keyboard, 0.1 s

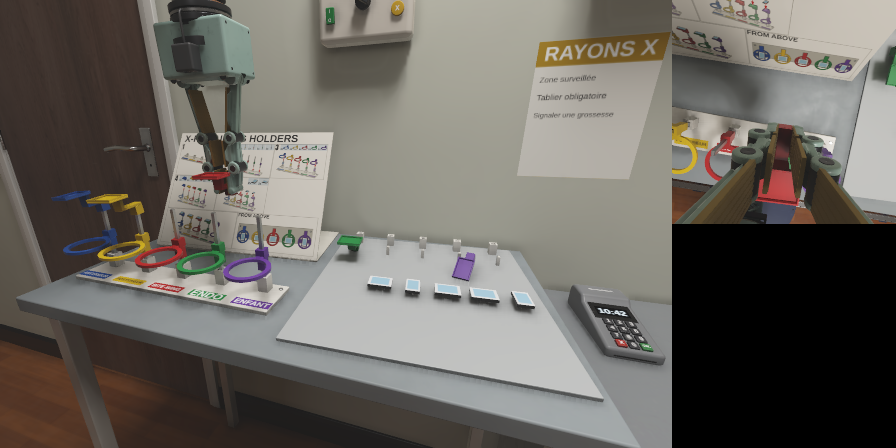R -197 93 549, 3 100 2, 97 -2 -25, 15. Camera 284, 0 31 95, 100 1 0

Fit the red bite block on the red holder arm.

> a23 f2 s6 x15
